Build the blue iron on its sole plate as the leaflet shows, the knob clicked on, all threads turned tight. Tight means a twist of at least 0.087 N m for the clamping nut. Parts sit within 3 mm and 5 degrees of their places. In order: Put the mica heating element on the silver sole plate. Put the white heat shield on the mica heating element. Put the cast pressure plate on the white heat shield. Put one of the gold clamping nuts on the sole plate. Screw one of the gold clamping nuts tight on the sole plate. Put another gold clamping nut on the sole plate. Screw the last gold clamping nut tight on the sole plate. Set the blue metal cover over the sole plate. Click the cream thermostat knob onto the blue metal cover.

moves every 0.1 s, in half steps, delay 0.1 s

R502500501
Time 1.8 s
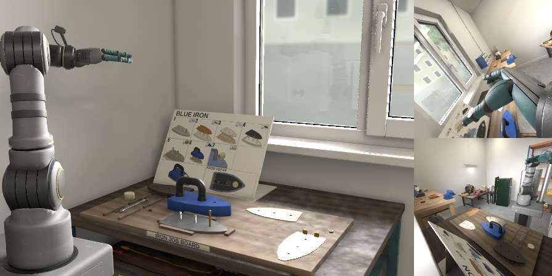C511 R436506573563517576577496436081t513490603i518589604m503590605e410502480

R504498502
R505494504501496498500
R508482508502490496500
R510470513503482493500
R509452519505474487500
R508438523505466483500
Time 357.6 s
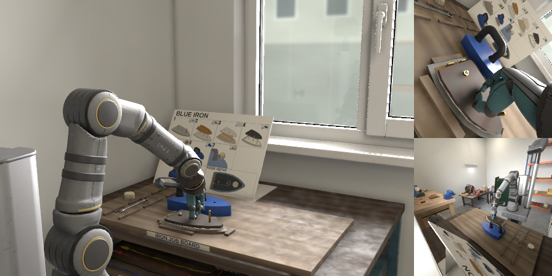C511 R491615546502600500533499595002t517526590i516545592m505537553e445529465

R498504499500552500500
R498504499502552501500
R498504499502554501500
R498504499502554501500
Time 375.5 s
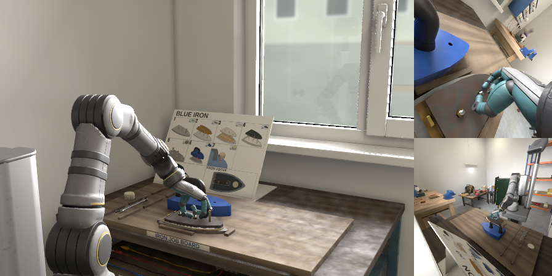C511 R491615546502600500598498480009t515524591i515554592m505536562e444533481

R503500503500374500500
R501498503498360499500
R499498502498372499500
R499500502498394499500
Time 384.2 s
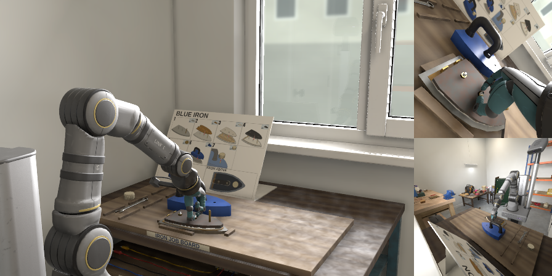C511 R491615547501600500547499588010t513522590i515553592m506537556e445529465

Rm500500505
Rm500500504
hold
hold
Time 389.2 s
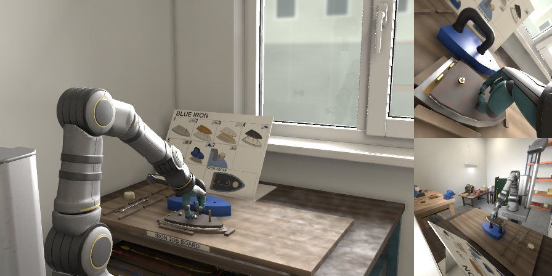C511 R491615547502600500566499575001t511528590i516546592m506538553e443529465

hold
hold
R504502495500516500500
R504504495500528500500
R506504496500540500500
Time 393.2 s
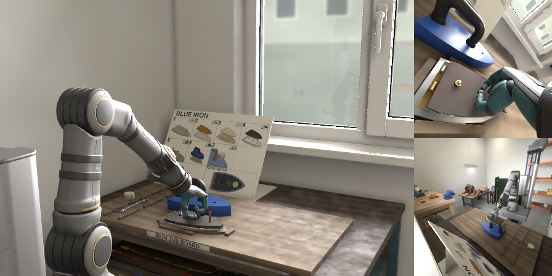C511 R491615545502600500582499557002t515528591i515549592m505537563e443529466

R501500498500502500500t500504500i500501499
R501500498500514500500t500504500
R501500498500528500500t500500499
R500500500502538501500t500503498i500496498m500500499
R502500501500542500500m500500498
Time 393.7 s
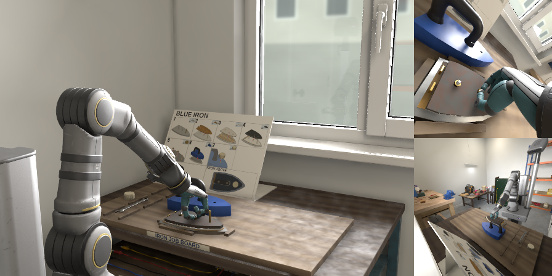C511 R491615544502600500586499550001t515530590i515550592m505537563e443529467

R502498501500532500500m500500497
R502500501500520500500i501496498
Rt501504498i501496498m500500498
Rt501505498i501495498m500500498
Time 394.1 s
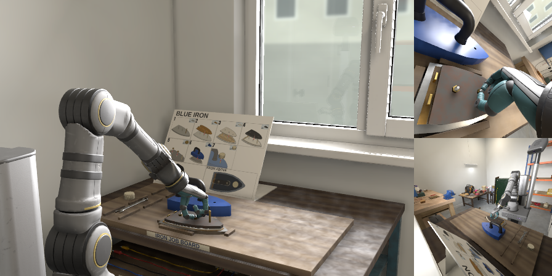C511 R491615544501600500593499536000t514530590i515548591m505537560e443529469

Rt501506497
Rt501507497i501494497
R499500502500502500500i501493497m500500499
R500500504500514500500t501508496
R500500506500526500500t502509495i502492496m500500499
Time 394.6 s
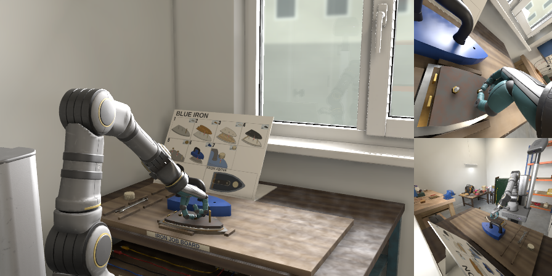C511 R491615544501600500594498534000t514530590i515548591m505537558e443529469

R500502506500538500500
R500502506500540500500t503511495i502491495m500500499
R500502504500532500500
Rt503512494i500490494m500500499
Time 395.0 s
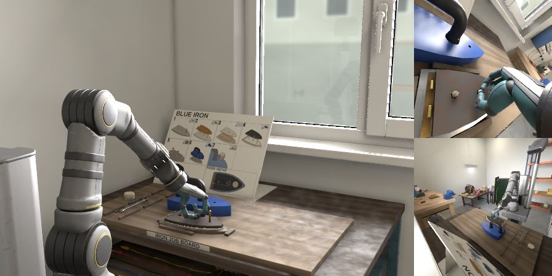C511 R491615545502600500599498517000t514530591i518548592m505537557e444530473

hold
Rt503513493i500488493m500500499
hold
Rt505514492i502487492m500500499
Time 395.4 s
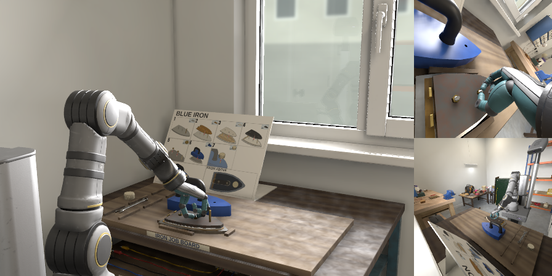C511 R491615545502600500599498511000t513530591i516548592m505537556e444531474

R502502501500502500500
R502502501500512500500t505515491m500501499
R502502501500524500500
R502502501500532500500t505516490i503486491m500500499
R502502501500536500500
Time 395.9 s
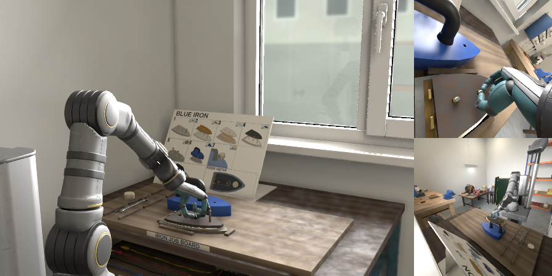C511 R491615545502600500600498505000t513530591i516548592m505538555e444531475

R502502501500528500500t506517489i503485490m500500499
hold
hold
hold
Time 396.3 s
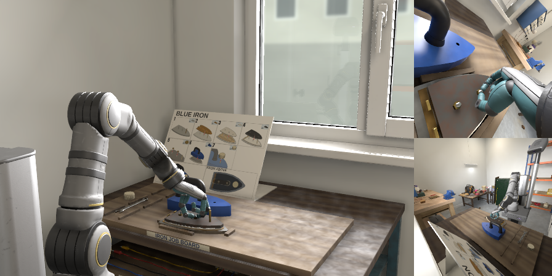C511 R491615545502600500600498491000t513530591i516548592m505538554e444532478

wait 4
R502500501
Rt507518488m500500499
hold
hold
Rt504512494i502490495
Rt500502499i500498499
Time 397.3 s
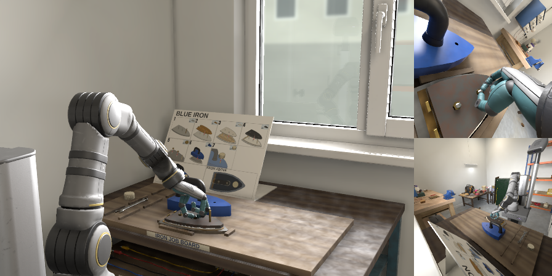C511 R491615545502600500600498491000t513530591i516548592m505538553e444532478

Rt499499500i499501500
Rt499498500i497502500
Rt500497500i499503500
Rt500497500i499503500
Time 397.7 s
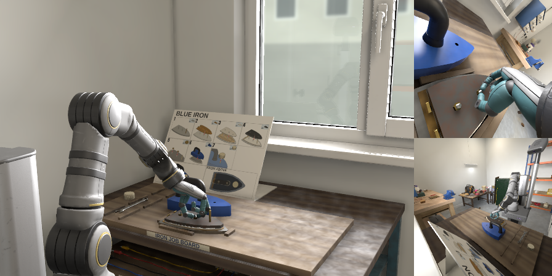C511 R491615545502600500600498490002t513529591i516549592m505538553e444532478

Rt501496500i499505500m500499503
Ri499504500m500500505
Rt501498500m500500505
Rt501499500m500500505
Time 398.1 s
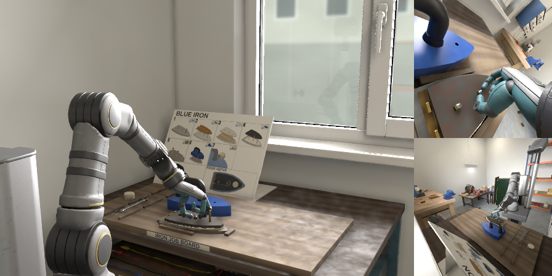C511 R491615545502600500600498490008t513525591i515554592m505537556e444532478

Rm500500504
Rm500500504
hold
hold
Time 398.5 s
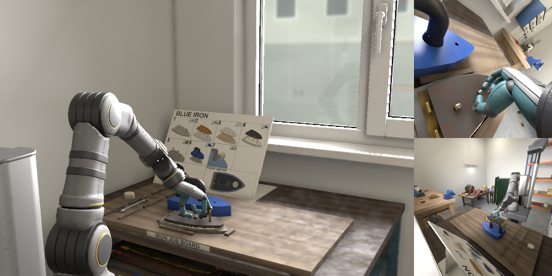C511 R491615545502600500600498490009t514524591i515554592m505537562e444532478

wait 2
R503502503
R504504506500494500500
R506504507500460500500
R504502506500420500500
R503500503499386502500
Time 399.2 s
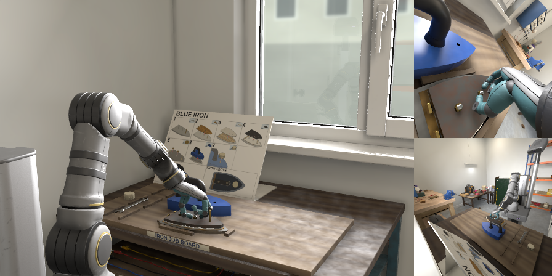C511 R491615546502600500600498499009t514524591i515554592m505537562e444531476

R501500503497372501500i499500500
R499500502498384499500
R499500502501402498500
R501500503501418498500
